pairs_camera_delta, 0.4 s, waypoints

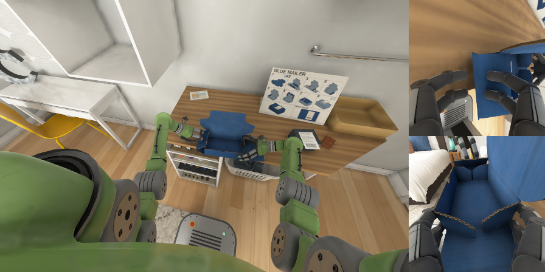R 216 67 804, -87 8 49, 26 -77 59, 126, tips 18 -72 146, 18 75 143, -18 72 147, -18 -70 147. L -34 13 832, 65 33 68, 75 -16 -64, 29, tips 18 23 131, 18 -23 131, -18 -23 131, -18 22 129. Base. Camera 725, -3 -59 -81

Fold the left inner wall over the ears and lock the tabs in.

R: position x=-1 y=-1 z=+0 rotation rx=-0.2 ry=+0.0 rz=-0.1 grip=-1 thumb thumb_x=+0 thumb_y=-8 thumb_z=-4 index index_x=+0 index_y=+12 index_z=-6 middle middle_x=+0 middle_y=-1 middle_z=+1 ring ring_x=+0 ring_y=-5 ring_z=-1 | L: position x=+40 y=+0 z=-8 rotation rx=+4.3 ry=+5.0 rz=-5.0 grip=-1 thumb thumb_x=+0 thumb_y=+1 thumb_z=+0 index index_x=+0 index_y=+0 index_z=+0 middle middle_x=+0 middle_y=+0 middle_z=+0 ring ring_x=+0 ring_y=+2 ring_z=+3 | base forward=+0 left=+0 turn_left=+0.0
